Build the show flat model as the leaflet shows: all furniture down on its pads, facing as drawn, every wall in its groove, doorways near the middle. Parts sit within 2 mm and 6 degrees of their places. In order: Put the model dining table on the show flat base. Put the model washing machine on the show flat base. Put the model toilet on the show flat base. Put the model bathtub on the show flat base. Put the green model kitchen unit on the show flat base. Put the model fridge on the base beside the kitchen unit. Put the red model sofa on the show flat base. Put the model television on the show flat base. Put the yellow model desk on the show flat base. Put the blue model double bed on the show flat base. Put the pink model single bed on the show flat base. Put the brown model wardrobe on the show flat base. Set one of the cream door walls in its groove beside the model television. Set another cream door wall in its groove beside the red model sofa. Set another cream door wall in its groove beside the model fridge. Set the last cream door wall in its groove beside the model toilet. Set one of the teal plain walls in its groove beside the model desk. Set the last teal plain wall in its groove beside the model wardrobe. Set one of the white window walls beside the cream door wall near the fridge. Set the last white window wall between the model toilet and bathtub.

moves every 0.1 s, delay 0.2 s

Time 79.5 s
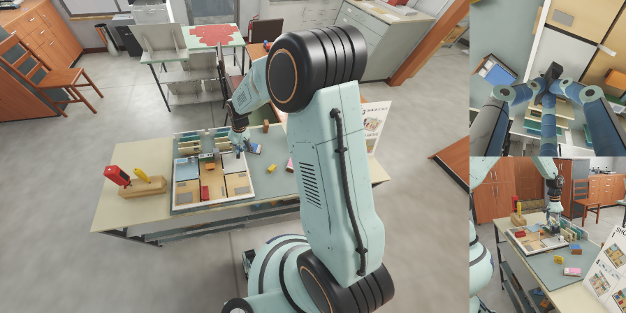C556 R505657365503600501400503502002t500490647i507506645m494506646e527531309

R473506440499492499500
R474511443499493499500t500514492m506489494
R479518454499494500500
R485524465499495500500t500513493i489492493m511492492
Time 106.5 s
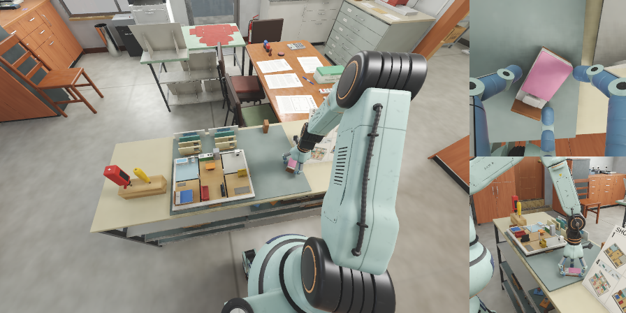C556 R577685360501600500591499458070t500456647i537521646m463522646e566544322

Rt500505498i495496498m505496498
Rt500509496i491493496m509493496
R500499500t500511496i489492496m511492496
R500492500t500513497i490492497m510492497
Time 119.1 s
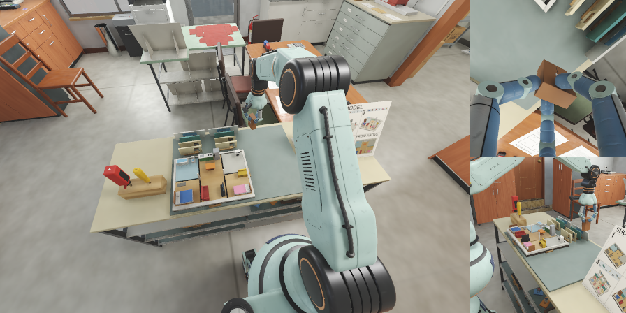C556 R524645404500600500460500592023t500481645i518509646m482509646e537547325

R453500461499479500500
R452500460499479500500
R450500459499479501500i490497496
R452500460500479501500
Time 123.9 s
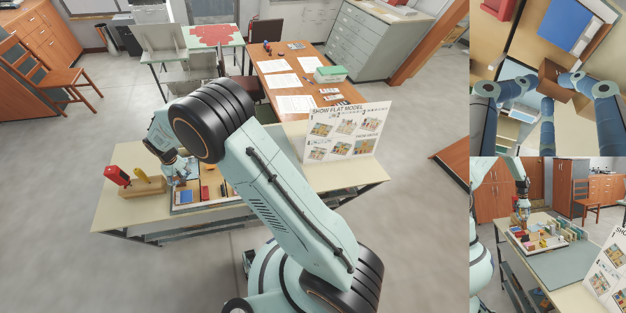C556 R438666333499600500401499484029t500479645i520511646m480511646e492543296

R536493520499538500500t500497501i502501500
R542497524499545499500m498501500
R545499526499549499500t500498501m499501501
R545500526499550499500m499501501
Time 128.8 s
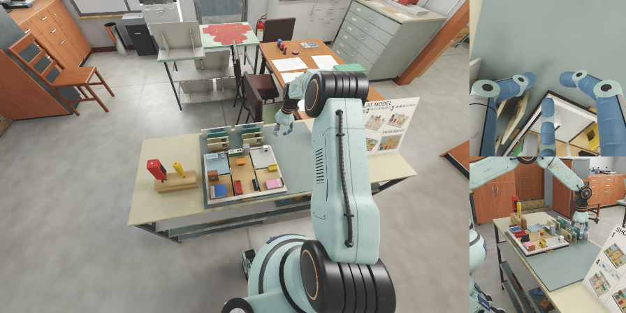C556 R562669404500600500518500402035t500475647i522512646m478513647e556557331

B500532500
B499530500
B499527500
B500523500
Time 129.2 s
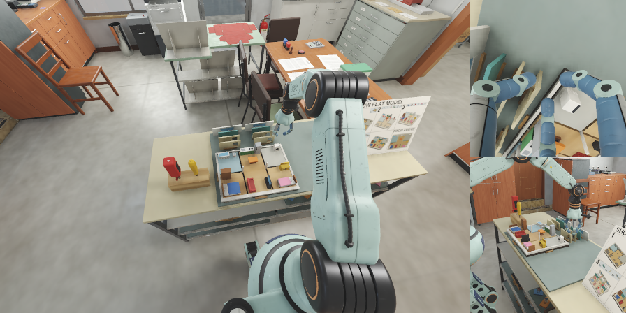C556 R562669403500600500518500402035t500475647i522512646m478513647e556557331

B500520500
B500516500
B500513500
B500509500
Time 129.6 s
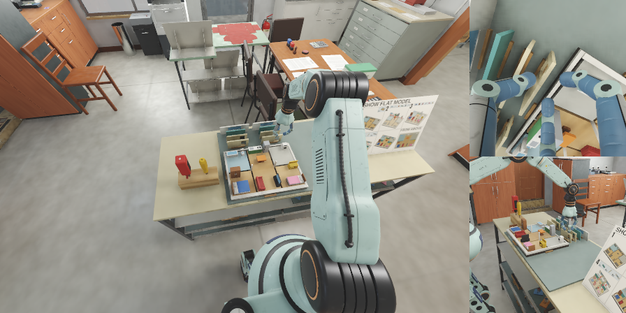C556 R562669403500600500517500402035t500475647i522512646m478513647e556557331

hold
hold
hold
R500507500t500504500i496498500m504497500
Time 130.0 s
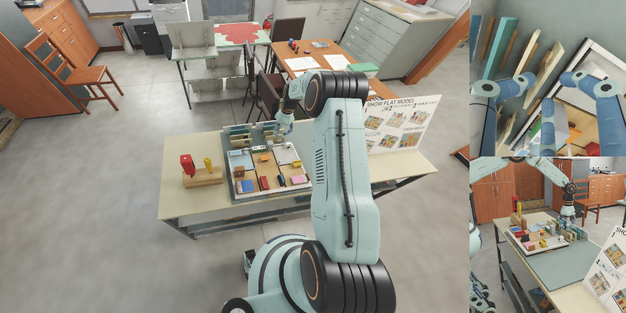C556 R562669404501600500517500402035t500475647i522512646m478513647e556557331

R498514500
R499516500t500501500i499500500m502499500
R500513500t500505498i495497498m506497497
R500508500t500501500i499499500m501500500
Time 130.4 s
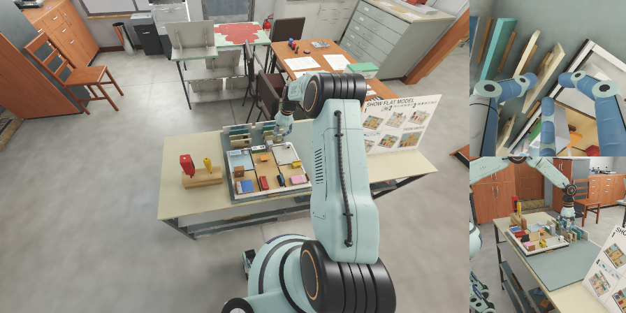C556 R562672403500600500518500402029t500478647i520511646m480511647e556559332

hold
hold
hold
Rt500505500i496498500m504497500
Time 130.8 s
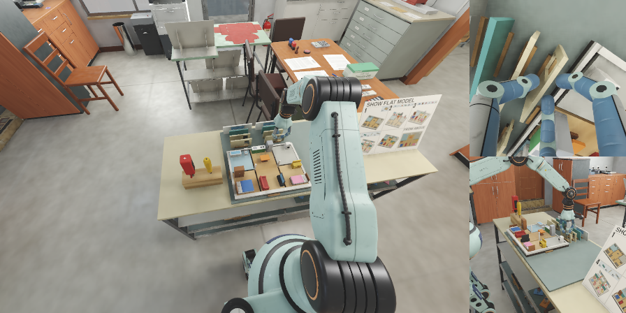C556 R561676403500600500518500402024t500480646i518510646m483510646e556561333

hold
Rt500505500i496498500m505497500
Rt500505500i496498500m505497500
Rt500505500i496498500m505497500
Rt500505500i496498500m505497500
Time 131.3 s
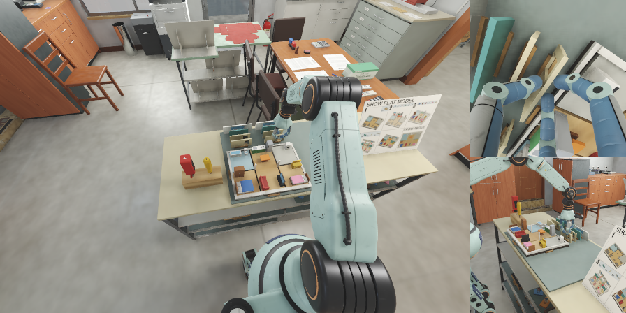C556 R561676403500600500518500402017t500484647i515508646m486508647e556561333

Rt500501500i496498500m501499500
Rt500500499i496497500
Ri495497500
Ri495497499
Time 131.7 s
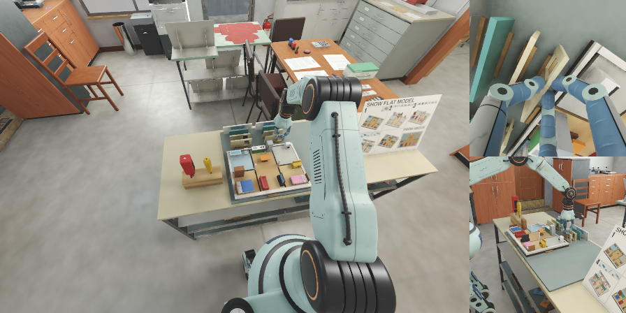C556 R561676403500600500518500402009t500487647i511507647m490507648e556561333

Ri495496499m500500499
Rt500509496i491494494m511494494
Rt500517491i483489487m520488487
Rt500523487i477485480m525485481
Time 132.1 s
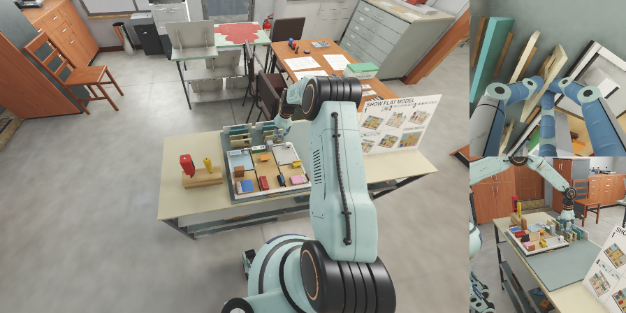C556 R561676403500600500518500402008t500486647i507505647m489506647e556561333

R500498500i479485481
R500492500i479485482
R500483499m522486482
R500470499
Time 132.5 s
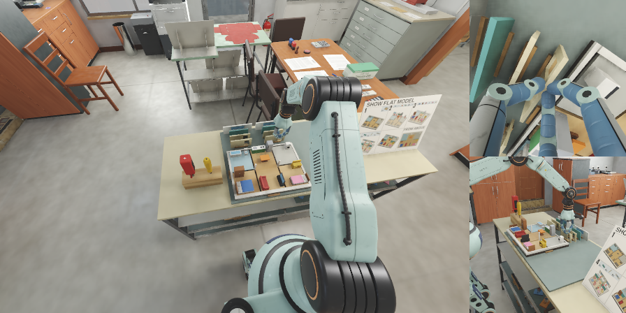C556 R561675403500600500518500402001t500488646i505504645m494504645e556561333

R500459498500499500500
R500453492499494501500
R500454484499488501500
R500463475499481500500
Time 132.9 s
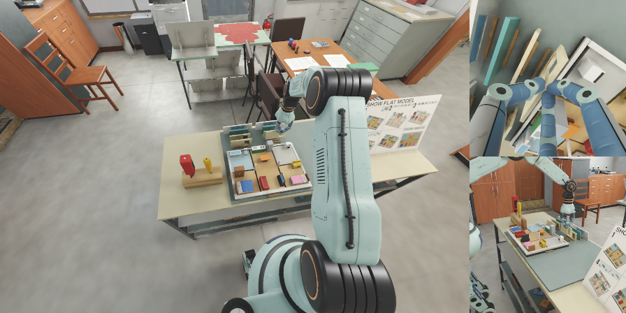C556 R561663403500600500518500402001t500488646i505504645m494504645e555553329

R500476466499474500500
R500487454499465501500i480484482
R500496444499457502500
R499500438499452502500
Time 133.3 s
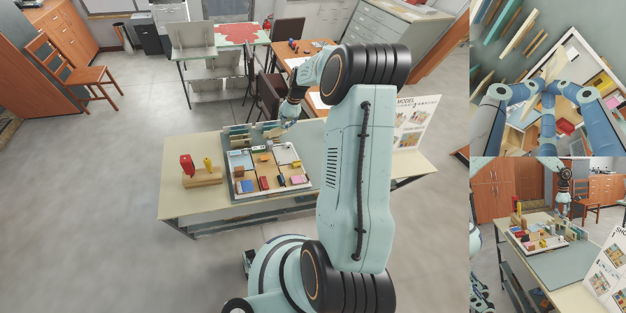C556 R561647393500600500544500410001t500488646i505504645m494504645e555538319

R499501436499450501500t500520488i478486481
R499503439499453501500
R500506444499457502500
R500515456499465502500
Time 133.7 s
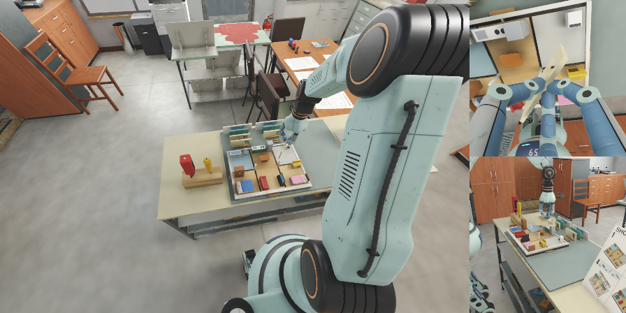C556 R561646370498600499587501451001t500488646i505504645m494504645e555524304

R500524469499476501500
R500534482499485501500
R500537492500493500500
R500533496500497500500
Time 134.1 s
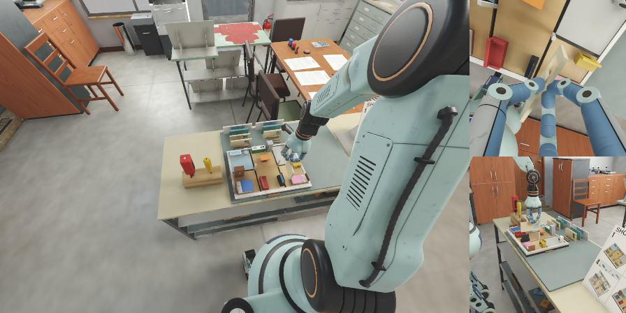C556 R561652347497600497599503511001t500488646i505504645m494504645e555519298

R500523499
R500511500
hold
hold
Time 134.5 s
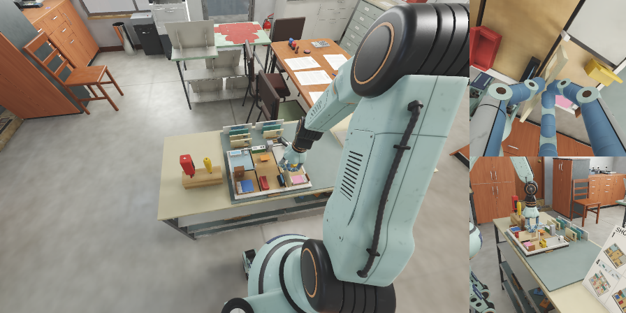C556 R561666344497600497598504517001t500488646i505504645m494504645e556525306

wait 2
R499501501
R498502503
R497502504
R496502504501499500500
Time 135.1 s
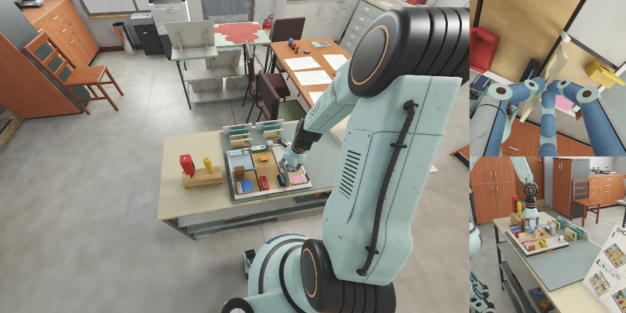C556 R561667345497600497598504517001t500488646i505504645m494504645e556526307

R496503503
R497504503501500501500
R499504502
R501504500500500500500
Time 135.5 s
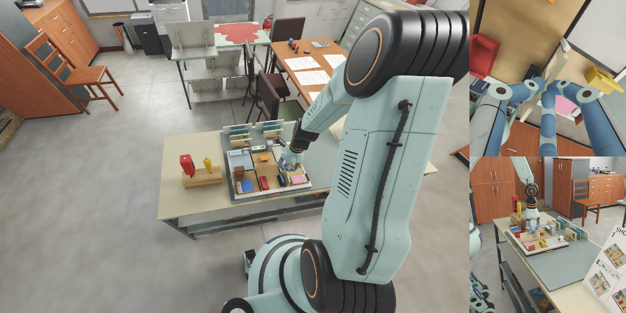C556 R559668346497600498598503518001t500488646i505504645m494504645e555527308

R501505500
R500505501
R500504501499500500500
R500504500
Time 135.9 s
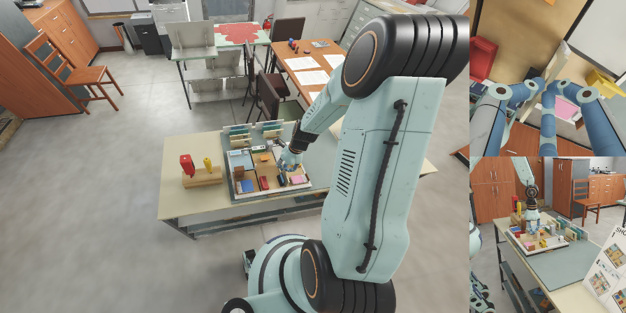C556 R559670347496600498598504518001t500488646i505504645m494504645e556528310

R500505500
R500505500
hold
hold
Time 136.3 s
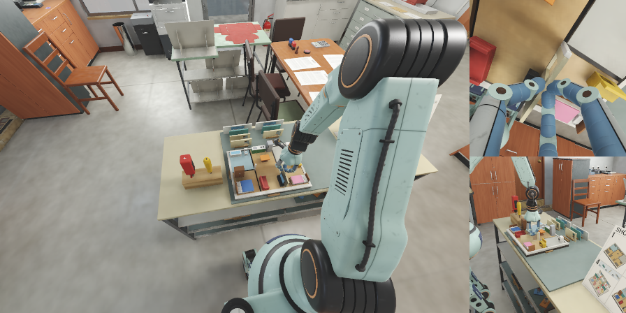C556 R559672347496600497598504518001t500488646i505504645m494504645e556530312

R500500500
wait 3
Rt500514492i484489488m516490489
R500501500t500504498i495497497m505497497
R499502500t500499500i501501500m498501500
Rt500497500i504502500m496502500
Rt500495500i506503500m494503500
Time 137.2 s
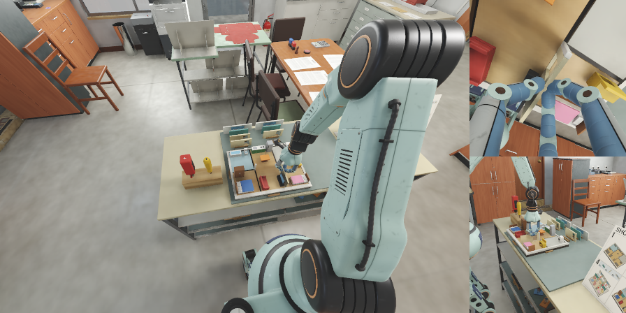C556 R559672347496600497598504518002t500487646i505504645m494504645e556530312

Rt500491500i512505501m491504501
Rm492504501
Rt500497500m494503501
Ri503501500
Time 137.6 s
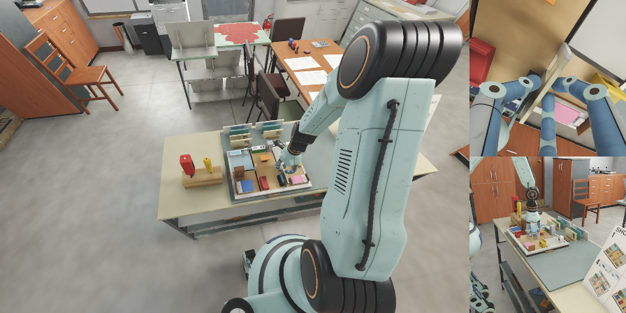C556 R559672347496600497598504518018t500480646i513509646m487508645e556530312

hold
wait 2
R500498500
R500492500
R499486501500499500500
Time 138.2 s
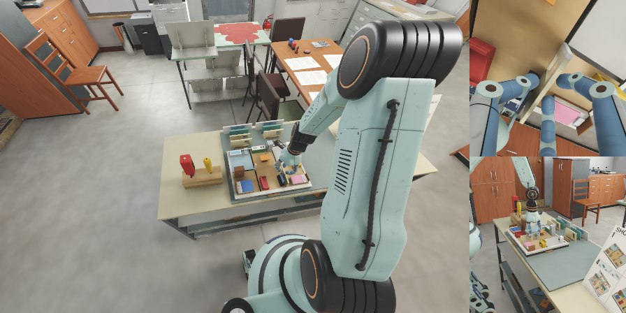C556 R559672347496600497598504518026t500479646i518510646m482511646e556530312

R494482506500495500500
R487482512500489500500
R478487521500481500500
R469491530501473500500
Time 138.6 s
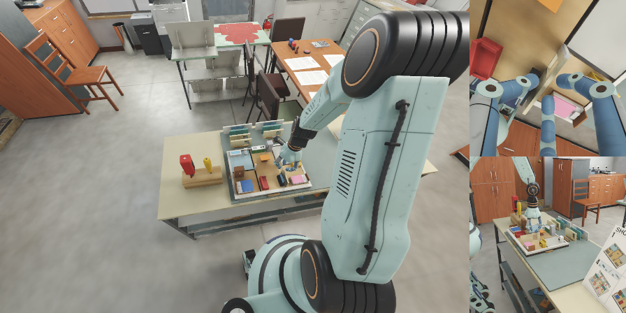C556 R557666349497600497597504523026t500479646i518510646m482511646e555527309

R463496536502467500500
R458499540502463500500
R456499543501461500500
R456499542501462500500
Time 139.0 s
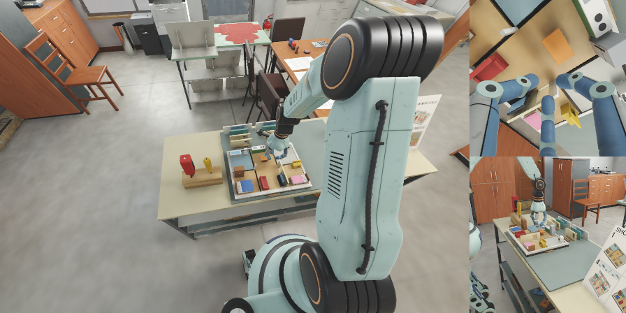C556 R543663362498600497578503562026t500479646i518510646m482511646e548529311

R455500543502461500500
R457500541502462500500
R459501539501464500500
R464503534501469500500
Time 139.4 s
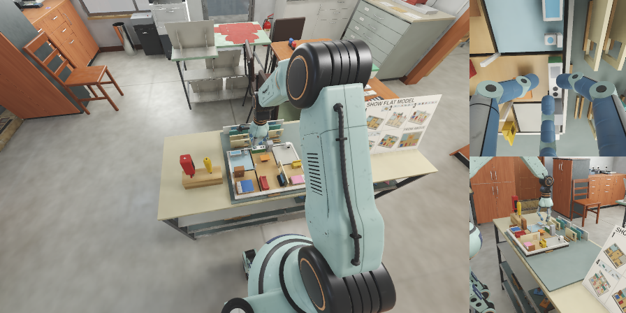C556 R524663381500600498531502595026t500479646i518510646m482511646e538538318

R472507527501476501500
R481510519501483501500
R490512510501491500500
R497512504501496500500
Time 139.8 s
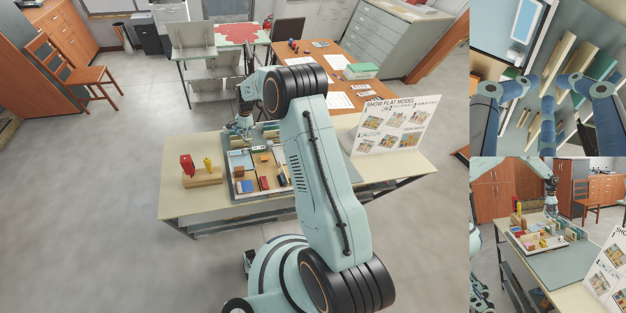C556 R510665394501600498488502599026t500479646i518510646m482511646e530551325

R500507501
R500502500
hold
hold
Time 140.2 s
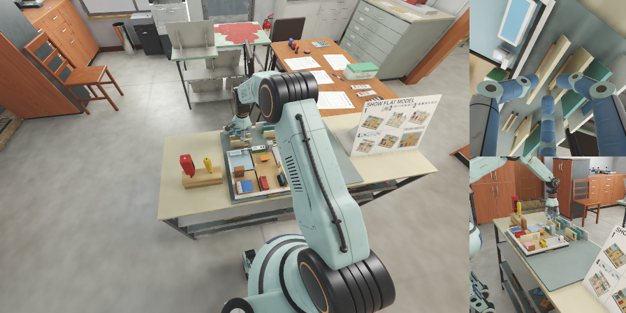C556 R508669396501600499482501598026t500479646i518510646m482511646e528556328

R500508500500501500500
R500515500
R500516500
R500514500501500501500
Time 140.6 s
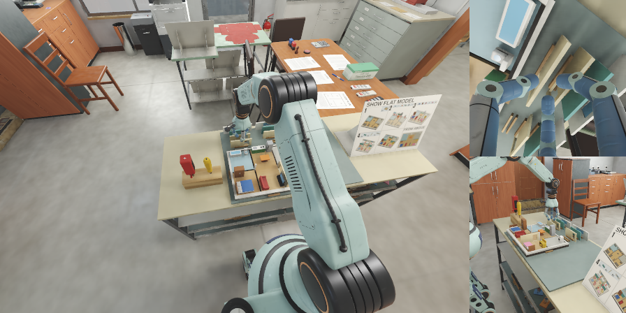C556 R508671396501600499483501599026t500479646i518510646m482511646e528557328

R500508500
hold
R500500500
hold
